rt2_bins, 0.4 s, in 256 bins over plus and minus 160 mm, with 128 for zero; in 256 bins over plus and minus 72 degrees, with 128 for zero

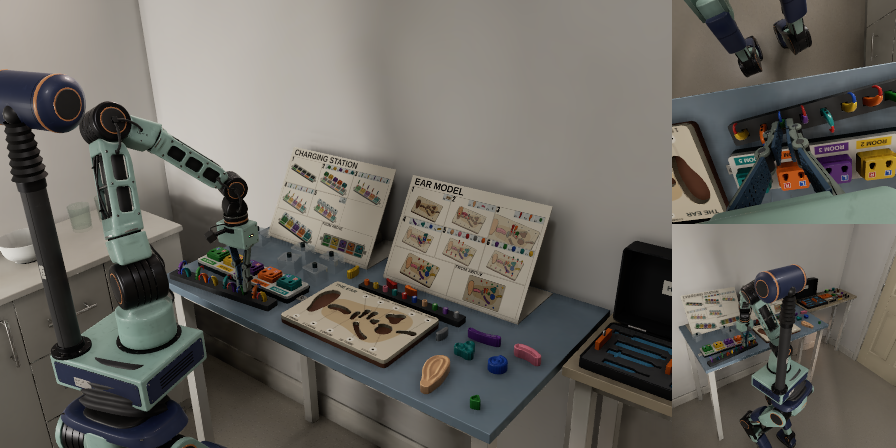R 363 -44 49, 0 0 -100, 16 99 0, 9. Base. Camera -1003 -1048 935, 81 42 -40, 44 -90 -5

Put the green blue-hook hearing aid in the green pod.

0 128 128 130 128 128 128 255 128 128 128
